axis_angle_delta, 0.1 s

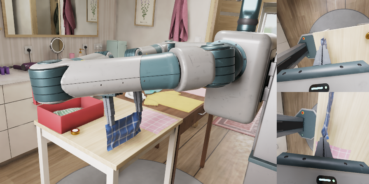R 445 49 140, -21 0 -98, 98 0 -21, 2. L 447 247 138, -20 0 -98, 98 -1 -20, 2. Base. Camera -111 859 534, 55 -78 -30, -80 -59 7

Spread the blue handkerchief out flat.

right position: -0.6 0.0 0.0; rotation: -0.19 0.98 0.00 0.5; gripper: 0.0
left position: -0.6 0.0 -0.1; rotation: -0.20 0.98 0.00 0.4; gripper: 0.0
base: 0.0 0.0 0.0
